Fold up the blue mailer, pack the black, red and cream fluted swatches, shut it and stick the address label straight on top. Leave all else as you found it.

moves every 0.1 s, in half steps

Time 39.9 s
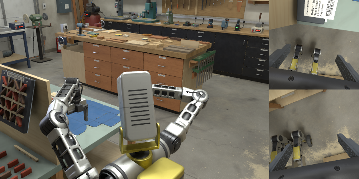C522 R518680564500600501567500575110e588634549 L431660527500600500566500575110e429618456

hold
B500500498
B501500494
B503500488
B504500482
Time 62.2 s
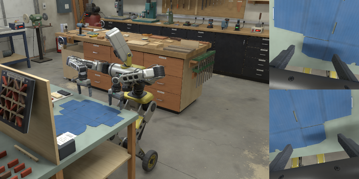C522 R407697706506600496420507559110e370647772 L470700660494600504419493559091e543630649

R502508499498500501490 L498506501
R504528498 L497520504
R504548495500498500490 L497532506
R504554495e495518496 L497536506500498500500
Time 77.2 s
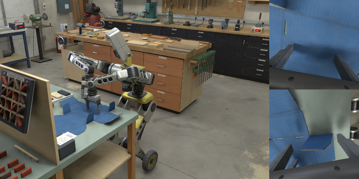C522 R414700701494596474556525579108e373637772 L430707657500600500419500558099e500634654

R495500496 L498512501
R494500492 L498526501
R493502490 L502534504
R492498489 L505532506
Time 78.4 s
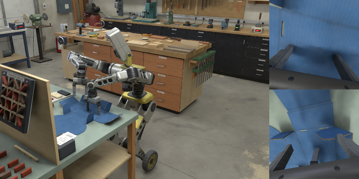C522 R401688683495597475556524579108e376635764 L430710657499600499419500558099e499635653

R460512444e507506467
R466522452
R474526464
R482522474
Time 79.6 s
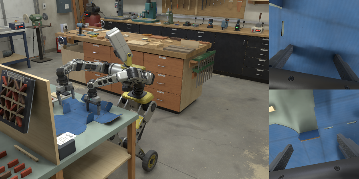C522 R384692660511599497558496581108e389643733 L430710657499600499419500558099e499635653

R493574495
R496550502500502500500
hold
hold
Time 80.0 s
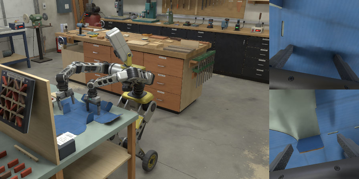C522 R384700660512599498558495581108e388648733 L430710657499600499419500558099e499635653

hold
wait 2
R498502496
hold
R498504496
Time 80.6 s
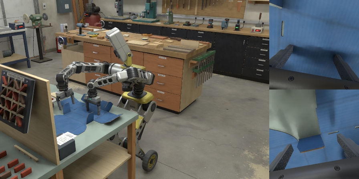C522 R383700660511599497558495581108e388648732 L430710657499600499419500558099e499635653

hold
hold
hold
R505502506
R514498513
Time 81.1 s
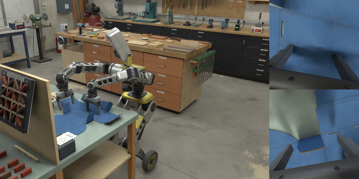C522 R384700660511599497558495581108e387648733 L430710657499600499419500558099e499635653

R516482518504500498500
R517464523507500496500
R523456531508500494500
R529454541510498493500
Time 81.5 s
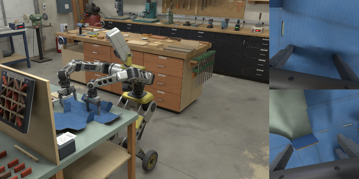C522 R388694665513599500558492581108e386644737 L430710657499600499419500558099e499635653

R536462551511498492500e487472532
R544474558513500491500e485476535
R546490562515500490500e481486537
R545504560513500491500
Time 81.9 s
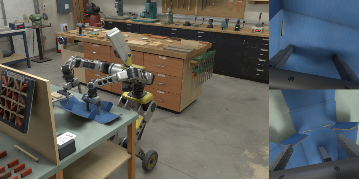C522 R396687676518598507557484580108e382639744 L430710657499600499419500559099e499635653

R540516556513500491500
R533524546
R519530528500500500500
R507530512490500507500
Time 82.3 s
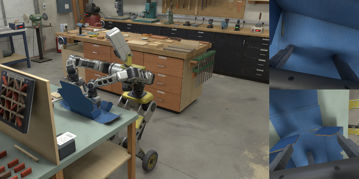C522 R403689686520597510557480580107e378640751 L430710657499600499419500559099e499635653

R498526501
R495522494500500500495
R489520488505500497500
R488520486507500496489
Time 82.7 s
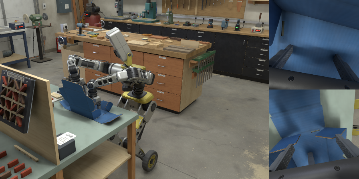C522 R402691685517598505557486581101e378640753 L430710657499600499419500559099e499635653

R488522481
R487524480502500499485
R487530480495500503500
R488532481489500508485
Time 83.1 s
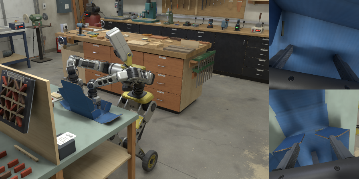C522 R400691682516599503558488581073e378640751 L430710657499600499419500559099e499635653

R489536483485500510500
R491534487485500510484
R494534492492500506500
R495524496497500504492 L505524504504498498495
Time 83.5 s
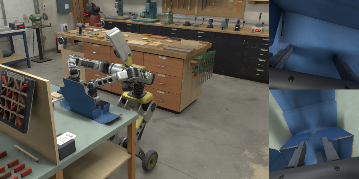C522 R399693680509599493559501581040e377640754 L430710657499600499419500559099e499635653

L505498502
L506464499504498500466
L509420491506500508500
R499518498 L518400482509500513477e560464493
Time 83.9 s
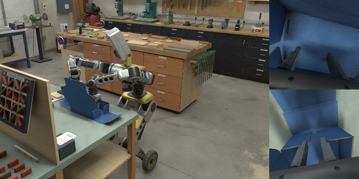C522 R399694680508599492558502581031e377640754 L431702657498600502419497558063e503632653

L544418463511500517500e586476482
L568446449514500518488e606496474
L585476435513500516500e617516470
L593494431512500514489e617528477
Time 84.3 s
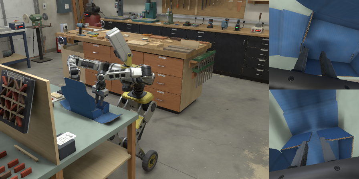C522 R399694680508599492559502581031e377640754 L445689647485598510420482557029e524631648

L596504429512500514500e613536483
L596506429512500514490e607540493
L596508429512500514500e598542501
L593512433512500514494e587544506
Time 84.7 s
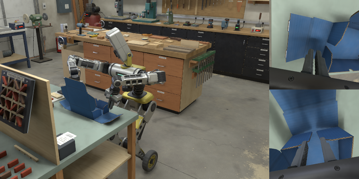C522 R399694680508599492559502581031e377641754 L465690633474595519423468555006e547639646

L578532443513500516500e571548506
L560554455511500517500e557550506
L533574473511500517500e534548500
L511578487509500513500e517540498
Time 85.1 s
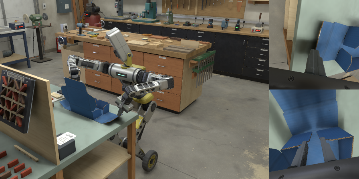C522 R399694680508599492559502581031e377640754 L478700623462589527428454552000e560649647

L501554497505500506500e503522496
hold
hold
hold
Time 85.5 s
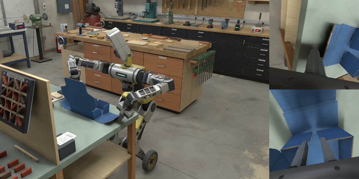C522 R399694680508599492559502581031e377640754 L479706623460587529430450551000e560652647

hold
hold
L497502499
L496502497
hold
L499502498
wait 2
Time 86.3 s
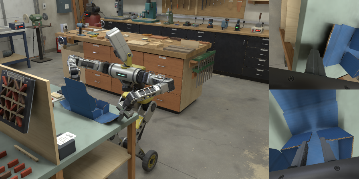C522 R399694680508599492558502581031e377640754 L478706623460587529430450551000e560652647

R497524499500498500485 L482508509
R497528499498496501500 L465510519501502502500
R497528499 L463488520
L474460516500502500510
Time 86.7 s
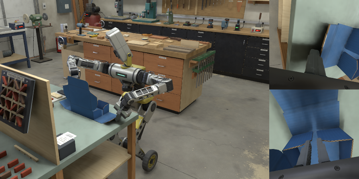C522 R399695680507599491557503582015e376641754 L473706626459586530430450551000e557651646

L485448510
L489450506502500499540
L486456507500500500533
L478464514500500500528e487478500
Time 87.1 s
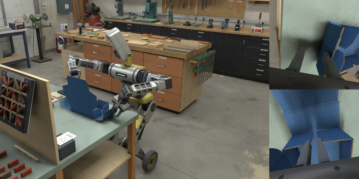C522 R399695680507599491557503582015e376641754 L471696628460587530430450552043e556648646

L465474523e479476500
Re502500495 L453482531500500500506
L445490538499500498500
L443494541
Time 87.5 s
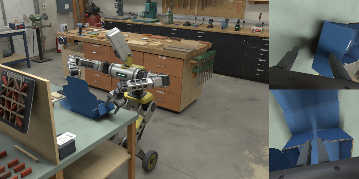C522 R399695680507599491557503582015e377640754 L462691634460587529430451552073e550643645

L442504540494500501500
L443512534489500506494
L446516531485500510500
L451516523481500512483
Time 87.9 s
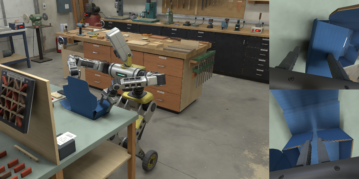C522 R399695680507599491557503582015e377640754 L450692642457587523432452555067e544641645

L457514521478500509500e482478505
L462512518471498504490e477468508
L473518512458492493500e463450515
L484528504448486482500e443432525
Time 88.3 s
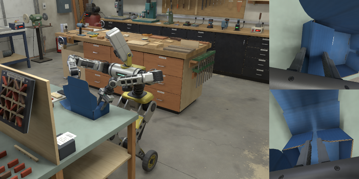C522 R399695680507599491557503582015e377640754 L443695646454589502432464563040e539635646

L494534497444482480500
L501532493447480480492e425448530
L508532489458484488493e446476517
L508532489473490496487e470504500
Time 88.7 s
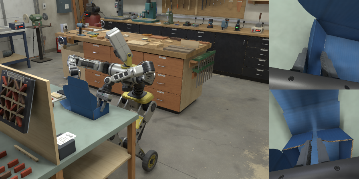C522 R399695680507599491557503582015e377640754 L442701645468587463421497561033e525624652

L510528488487494500500e493520488
L510524488496496500476e503522485
L507530492
L500540496
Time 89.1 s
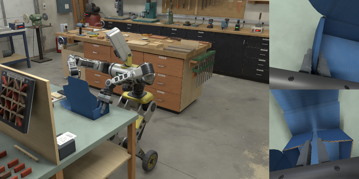C522 R399695680507599491557504582015e377640754 L444704643468584456420500559011e524627650

L503550496
L503548496e495536482
L504546495e496534484
hold
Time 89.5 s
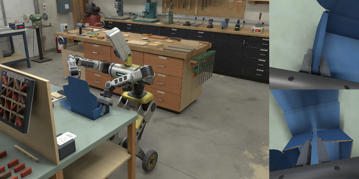C522 R399695680507599490557504582015e377640754 L445708643469585457419500559011e524630648

hold
hold
L502542495
L502544495
hold
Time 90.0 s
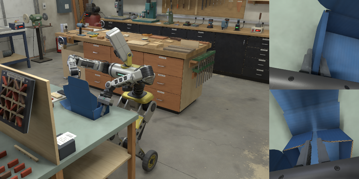C522 R399695680507599490557504582015e377640754 L445708644469585458419500559011e524631648

hold
L501546493
L501550493
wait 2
L499522494
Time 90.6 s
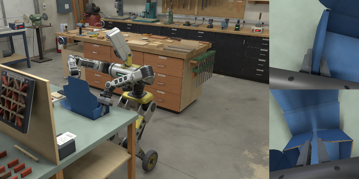C522 R399695680507599490557504582015e377640754 L445708644469586459419499559011e524631648

L498498492496500502496
L496494493495502503504
L495498494495502503500
hold
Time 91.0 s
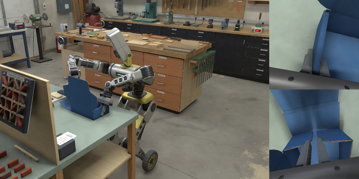C522 R399696680507599491557503582015e377641755 L445708643470586459420500560009e524631648

hold
L497500495
L497506495
L499520494
L501534493
L502538495
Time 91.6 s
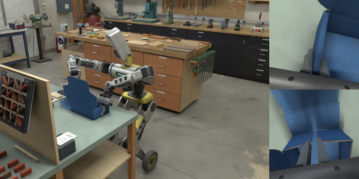C522 R399695680507599491557504582015e377640754 L445708643469586459420500560009e524631648

L502538495
hold
hold
R499506498 L499520494
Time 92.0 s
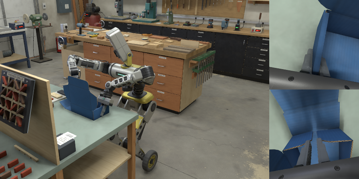C522 R399696680507599491557504582015e377640754 L445708643469585459420500560009e524631648

R494494501502496499500 L497508495
R471478518497484499500 L497504495498502501500
R445468538489468501494
R437476547481442503500
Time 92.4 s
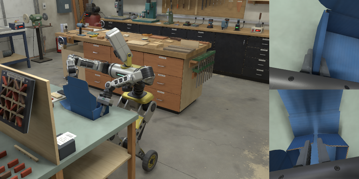C522 R393691684508599489547506588014e374641761 L444708643468585459420500561009e525631648

R438492546477418503494
R441502542472406503500e477534577
R443504541470404502500
R445504542471406504500
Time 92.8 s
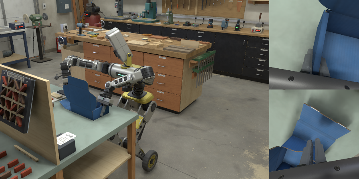C522 R380690693517596477486525596007e369648777 L444708643468585459420500561009e525631648

R445510542472406503493
R449528540470412500500
R456550537469422496500
R474570523474450493500
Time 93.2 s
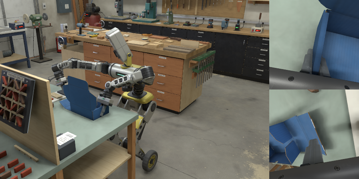C522 R370696702533590473435543562000e368657787 L444708643468585459421500561009e525631648

R490576507484478490500e499530516
R498552501493494495500
R499520498497498499500
hold
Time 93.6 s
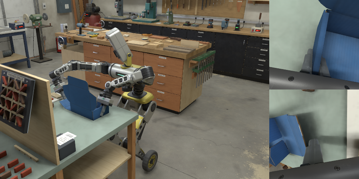C522 R368706703540586469431550552000e368661789 L444708643468585459421500561009e525631648

hold
hold
hold
R501500502
hold
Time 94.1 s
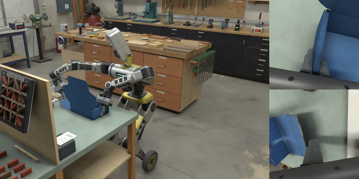C522 R368706703540586469431550552000e368661789 L444708643468585459421500561009e525631648

hold
hold
R514510488
R528512476
R530488475
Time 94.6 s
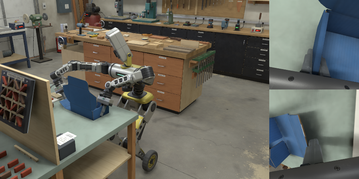C522 R371708701540586470431550552000e368661787 L444708643468585459421500561009e525631648

R522458482500502500510
R516444487
R510448493500500500534
R511456490
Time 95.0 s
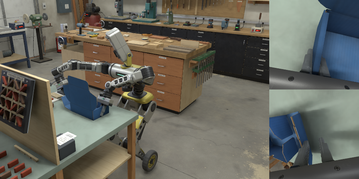C522 R375698698539587469431550552040e368658785 L444708643468585459420500561009e525631648

R521464484500500500527
R535472472
R546480467500500500507e501482472
R552486461e502482465
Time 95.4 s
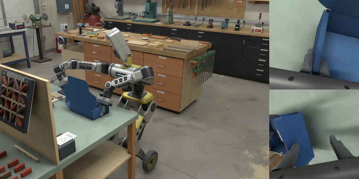C522 R381691693539587469431550552073e368655781 L444708643468585459420500561009e525631648

R555494458501500502500e504484460
R554506456498498505500
R550512458491498509493
R544514459486500512500
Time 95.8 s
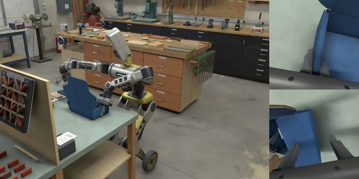C522 R393691684536587467429549551066e369653774 L444708643468585459420500561009e525631648

R539514462484500513484
R533514464485502519500
R527514470487504527489
R518518479494508544500
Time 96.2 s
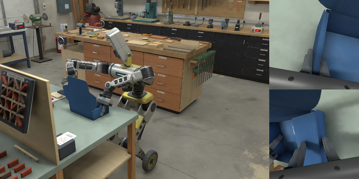C522 R400694677523587457423544547040e369652770 L444708643469586459420500560009e525631648

R507528487502512555500
R500534496505518561500 L500504500496500502500
R493534499503520557492
R488532504498516544500e520474460
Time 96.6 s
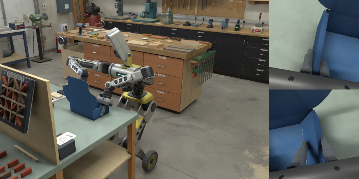C522 R401699675481589458418509556032e373644760 L444708643469586459420500560009e524631648

R488530507496510527490
R484526508498506513486
R486530507502504504490
R488536507502502499488
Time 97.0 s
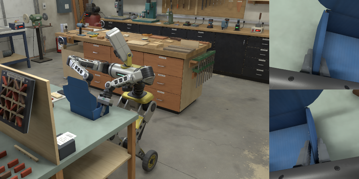C522 R399703676468584456420501560016e375643757 L444708643469586459420500560009e524631648

R491540505
R495552503
R496554505
R499530507 L498504501
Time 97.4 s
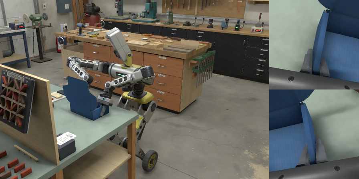C522 R398707677467583456420500560009e374645757 L444708643469586459420500560009e524631648

R505512509 L497502504
R509506513502500499500 L503502510
R513508516 L507504514496500502509e501494502
R507522514 L507514510e497500499
